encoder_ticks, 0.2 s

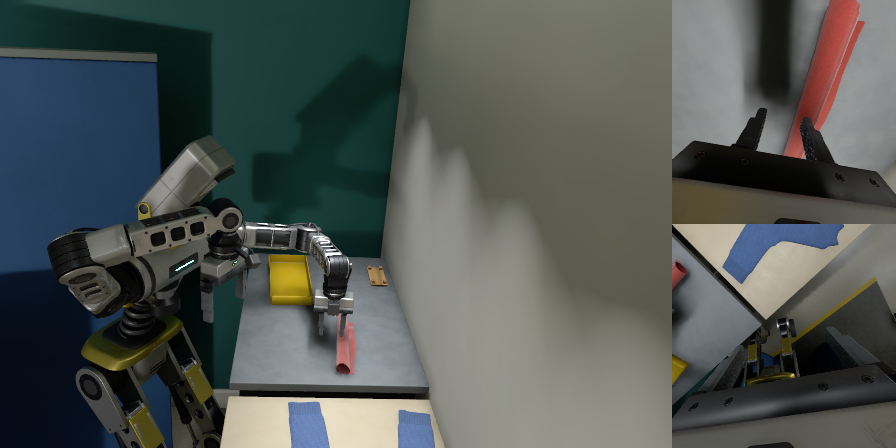R joints 147 40 -115 101 -46 98 -126, 363 -176 301, 0 0 -100, 0 -100 0, 110. L joints 79 46 -75 99 84 -98 -15, 461 212 50, 0 0 -100, 92 40 0, 48. Torso joints 352. Base. Camera 982 -1072 930, -36 86 -37, 91 41 8
3726,2499,745,3191,1524,3165,619,110,2948,2573,1198,3174,2998,931,1878,48,352,0,0,2048

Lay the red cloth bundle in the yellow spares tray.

3725,2497,745,3190,1524,3165,619,110,2941,2567,1195,3137,2988,942,1854,48,352,0,0,2048
